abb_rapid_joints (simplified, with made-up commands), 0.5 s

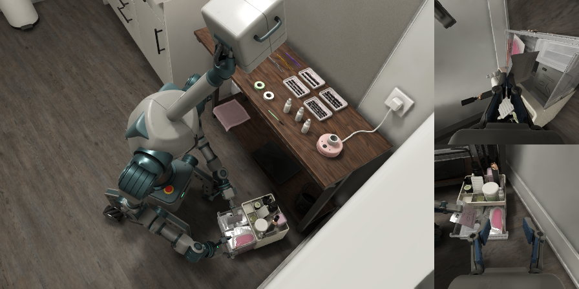R joints 12 -2 8 101 55 -54 104, 477 -145 297, 59 57 -57, 70 -71 1, 64. L joints 13 11 -26 82 99 -12 -16, 424 39 219, 67 -58 -46, -33 33 -89, 1. Torso joints 18. Base. Camera 535 -558 1772, -20 51 -84, 91 41 3
T_ROB_R: MoveAbsJ [12.3,-1.9,7.9,100.9,54.7,-54.1,104.3], v10, fine, tool0;
T_ROB_R: g_MoveTo 63.9;
T_ROB_L: MoveAbsJ [13.4,11.0,-26.1,81.8,99.1,-12.3,-16.1], v10, fine, tool0;
T_ROB_L: g_MoveTo 0.8;
Set_torso [17.6];
Set_base [0.0,0.0,0.0];

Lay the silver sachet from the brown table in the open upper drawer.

T_ROB_L: MoveAbsJ [15.8,-2.0,-14.2,70.0,106.3,-20.1,-37.3], v150, fine, tool0;
T_ROB_L: g_MoveTo 0.0;
